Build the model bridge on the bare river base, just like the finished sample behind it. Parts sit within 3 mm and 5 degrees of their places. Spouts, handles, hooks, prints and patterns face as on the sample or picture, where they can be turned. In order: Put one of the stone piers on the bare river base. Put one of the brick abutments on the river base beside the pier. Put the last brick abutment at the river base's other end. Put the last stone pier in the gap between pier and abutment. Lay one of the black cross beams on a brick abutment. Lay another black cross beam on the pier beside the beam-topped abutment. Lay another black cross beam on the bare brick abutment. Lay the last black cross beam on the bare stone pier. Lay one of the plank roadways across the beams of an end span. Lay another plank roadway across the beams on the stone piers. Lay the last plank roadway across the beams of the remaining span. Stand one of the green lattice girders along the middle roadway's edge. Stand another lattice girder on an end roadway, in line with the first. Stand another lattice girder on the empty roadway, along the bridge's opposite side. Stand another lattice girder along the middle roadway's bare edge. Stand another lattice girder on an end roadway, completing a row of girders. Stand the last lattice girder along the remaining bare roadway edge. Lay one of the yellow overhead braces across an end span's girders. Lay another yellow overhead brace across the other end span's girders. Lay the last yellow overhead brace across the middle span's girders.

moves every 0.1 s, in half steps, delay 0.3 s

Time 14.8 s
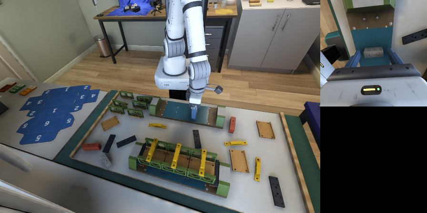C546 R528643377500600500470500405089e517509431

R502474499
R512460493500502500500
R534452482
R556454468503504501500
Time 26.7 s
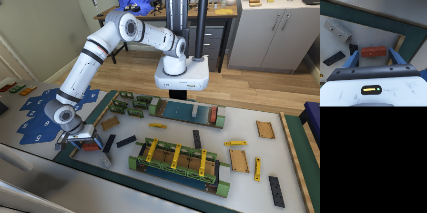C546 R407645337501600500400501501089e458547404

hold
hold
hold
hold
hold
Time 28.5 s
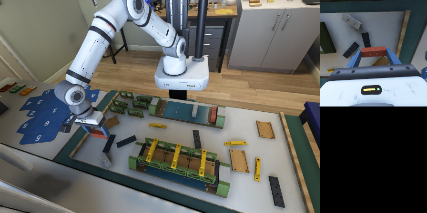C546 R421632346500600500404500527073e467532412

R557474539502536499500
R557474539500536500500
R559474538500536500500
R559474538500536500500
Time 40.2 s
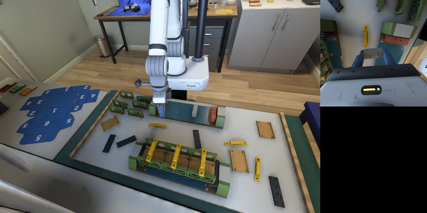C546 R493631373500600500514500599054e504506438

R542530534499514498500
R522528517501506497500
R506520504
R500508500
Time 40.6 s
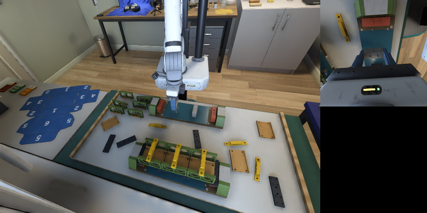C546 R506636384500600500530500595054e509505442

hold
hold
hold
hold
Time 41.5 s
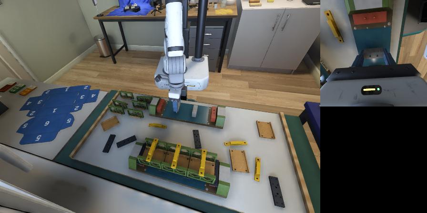C546 R506641384501600501531499595054e508506437

R500510500
hold
R500502500500500500500
hold
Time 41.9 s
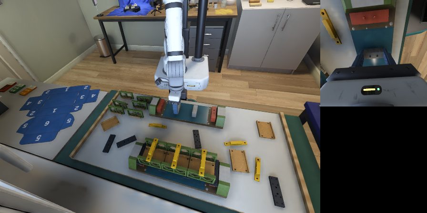C546 R506644384501600500531500595054e508507434

hold
R500502500500500500540
R500502500500500500540
R500502500500500500540
R500500500500500500540
hold
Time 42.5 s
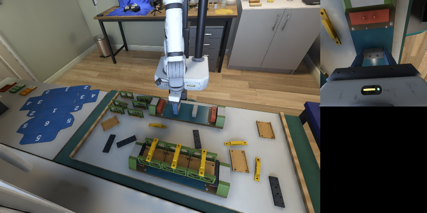C546 R507645384501600500531500595065e508507434

hold
hold
hold
R498490501
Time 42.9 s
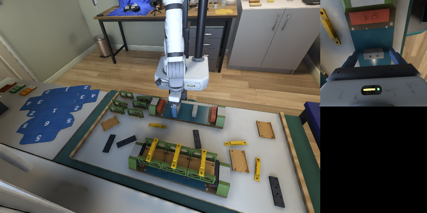C546 R507645384501600500531500595101e508507434

R498474501
R490454496
R473440487500498500500
R451442475
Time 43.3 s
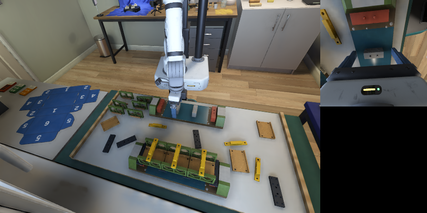C546 R506642384501600500531500595105e508506436

R429458464500496500500
R414476455
R409490453501496502500
R409500453501494502500
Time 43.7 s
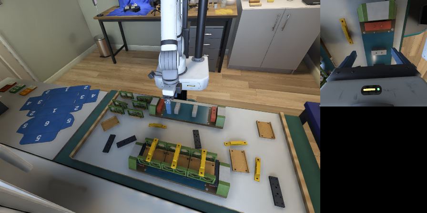C546 R496631379501600500529500596105e505504442

R407506454
R407508454501496502500
R409510453499496503500
R409510453498496501500
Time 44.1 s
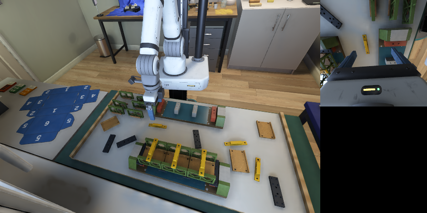C546 R479630370501600500526499596105e500507436

R407510454498496501500
R409512453501496502500
R409514453501496502500
R409516453499496503500
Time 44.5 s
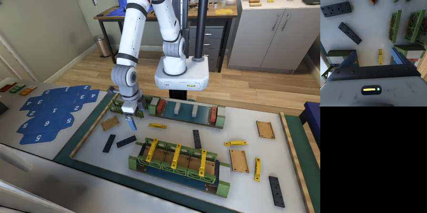C546 R459632360501600500524500597105e490513426

R410520455498496501500
R420526458498496501500
R432534466501496502500
R451534477
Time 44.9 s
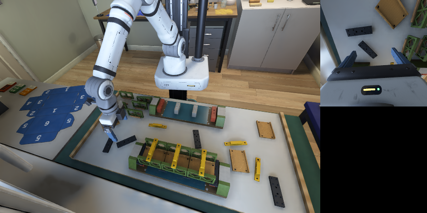C546 R436636348501600500520500598105e476525414

R475530487
R491518495498500501500
hold
R500502500
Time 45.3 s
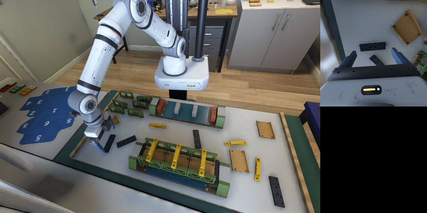C546 R425643342500600501518499598105e468535408

R500500500
hold
hold
hold
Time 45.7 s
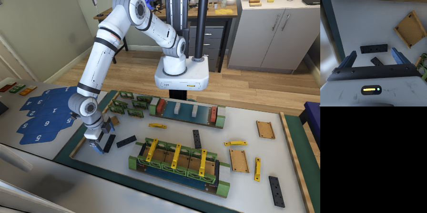C546 R425644342500600500518500598105e468535408

R501514502
R501528502
R501530502
R500522500
R500510500
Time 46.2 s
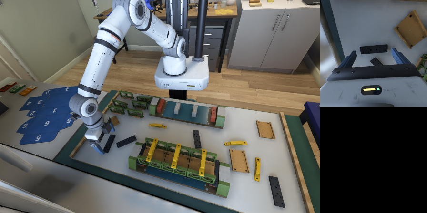C546 R425647342500600500518500598105e467536407

hold
hold
R500498500500500500476
hold
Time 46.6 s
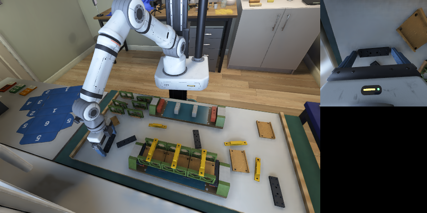C546 R425650342500600500518500598105e467537406

hold
R501500502
hold
hold
hold
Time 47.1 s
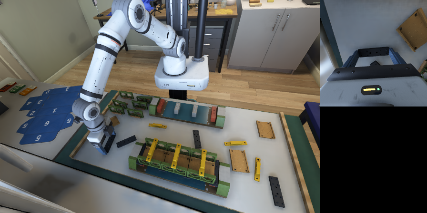C546 R425650342500600500518500598090e467537406

R500498500
R500494500
R501480502
R507466506
R522452517
R541446531500502500500
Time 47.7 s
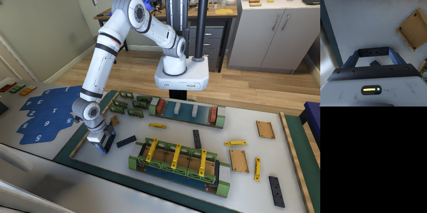C546 R425649342500600500518500598089e467537406

R557448543500504500500
R567458552500504500500
R574470558502504499500
R575476560502506499500
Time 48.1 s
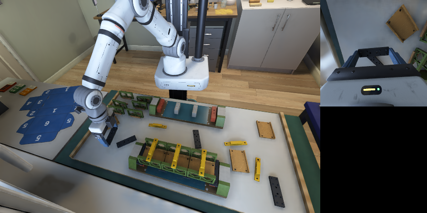C546 R433637349500600500520500598089e474526414

R576480559
R576484559499504498500
R576486559499506498500
R576486559502506499500
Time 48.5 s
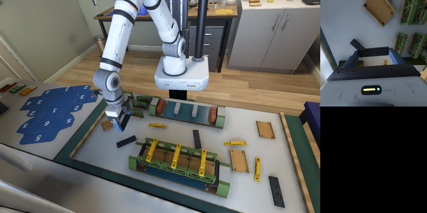C546 R450632362499600500523500597089e485515425

R579488560502504499500
R577490561502504499500
R576494559500504500500
R576500557500504500500
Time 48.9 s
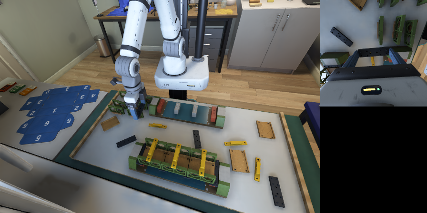C546 R467629375500600500527500596089e495507437

R567510552501504497500
R554520542501504497500
R531524524
R513522510
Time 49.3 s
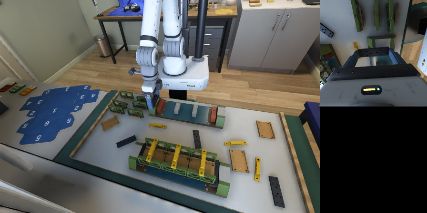C546 R482629387499600500530500595089e503503448

hold
R500504500
hold
hold
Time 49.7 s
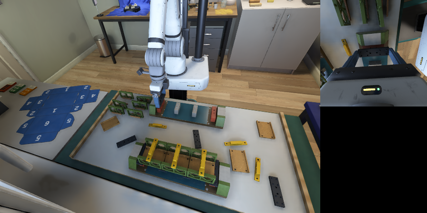C546 R487634391500600501531499595089e503503448

hold
R498510501
R494522500
R494522500501500502500
R498516501
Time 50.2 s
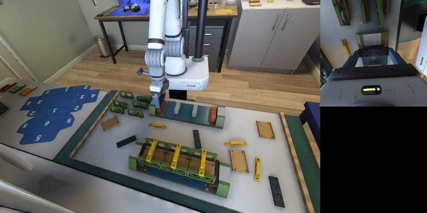C546 R487634391500600500531500595089e503503447

R500510500
R500510500
hold
R500502500
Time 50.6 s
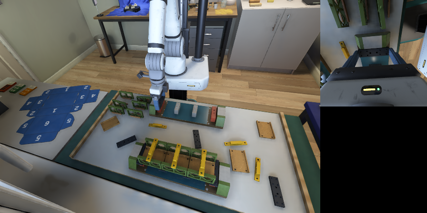C546 R486638391499600501531499595089e502504444

hold
hold
R500502500500500500516
hold
hold
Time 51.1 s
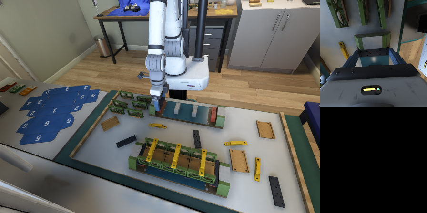C546 R486639391499600501531500595089e502505443

hold
R500490500
R499474498500502500500
R492460490500508500500
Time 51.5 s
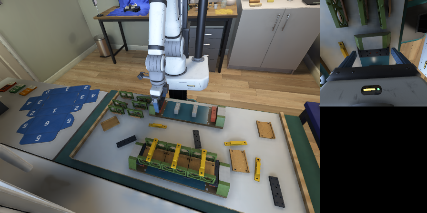C546 R486639391499600501531500595105e502505443

R477448475500516500500
R463454457500524500500
R450472443500530500500
R442492433500532500500
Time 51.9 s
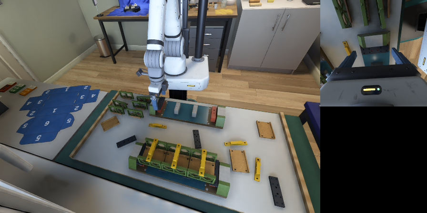C546 R484631388499600501537500593105e503503447

R439506430500534500500
R441514431500534500500
R442518433498534501500
R442522433498532501500
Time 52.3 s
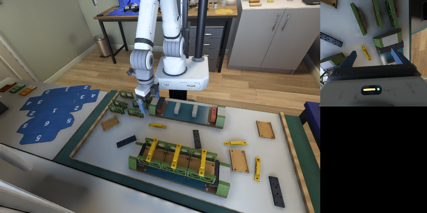C546 R472628374500600501558499582105e497507438

R442524433498532501500
R442526433500534500500
R443528435500534500500
R447532440498530501500
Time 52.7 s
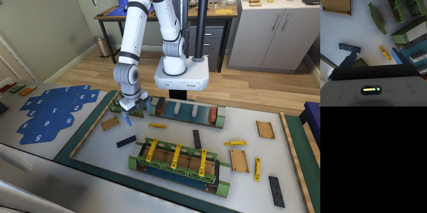C546 R459633359500600501576499565105e489514424

R454534447498526501500
R467532462498518501500
R483526479498508501500
R494516492
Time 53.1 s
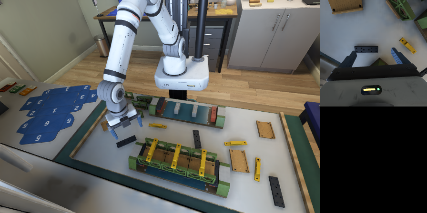C546 R448640346501600501589499545105e480525412

hold
hold
hold
R500500500
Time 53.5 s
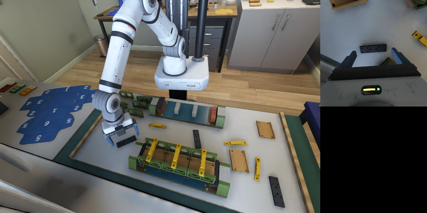C546 R445644343500600500591500542105e478528409

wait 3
R501514502501502502500
R499528503
R500530500
R500522500
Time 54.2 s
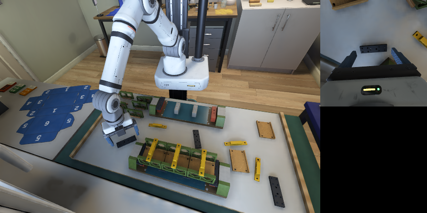C546 R445645343500600500591500541105e478528409

R500510500
hold
hold
hold
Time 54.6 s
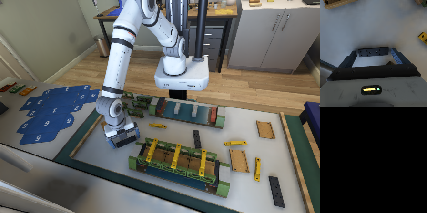C546 R445650343499600500591500541105e477531407

R500500500500500500476
hold
hold
hold
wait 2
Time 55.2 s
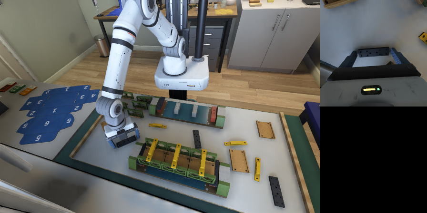C546 R445650343499600500591500541094e477531407

R501498502
R501496502
R501486502
R503472503500498500500
R517458510500492500500
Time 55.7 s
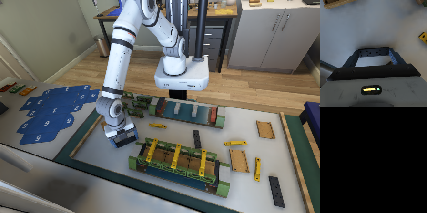C546 R445650343500600500591500541089e477531407

R538446523500484500500
R557448537502474499500
R572458548502470499500
R581468553502468499500
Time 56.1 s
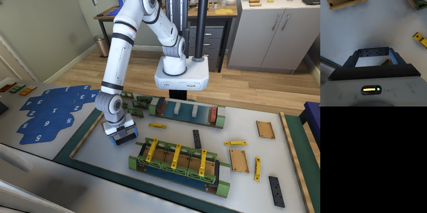C546 R448643345499600500589500545089e481525412

R586476555500466500500
R587482557499466498500
R587486557501466497500
R587488557502466499500
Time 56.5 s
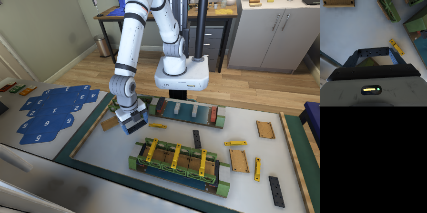C546 R464634356499600501577500564089e492514423

R588492556502466499500
R587492557502466499500
R587494557499466498500
R582498552499470498500
